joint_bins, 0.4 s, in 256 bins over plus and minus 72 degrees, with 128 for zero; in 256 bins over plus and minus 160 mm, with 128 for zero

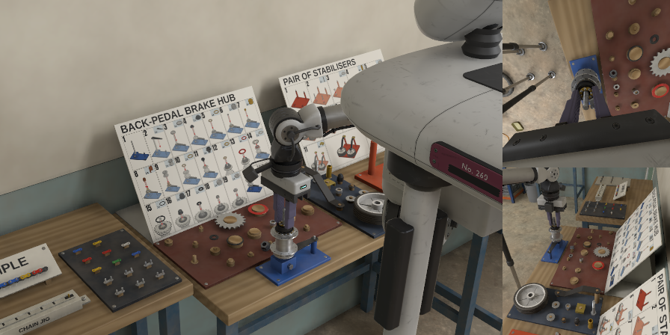R joints 64 102 -92 130 -82 80 -30, 606 10 129, 0 0 -100, 100 9 0, 24. Torso joints 659. Camera -442 791 948, 74 -49 -47, -55 -84 1

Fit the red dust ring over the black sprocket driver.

128 129 129 128 129 129 128 89 128
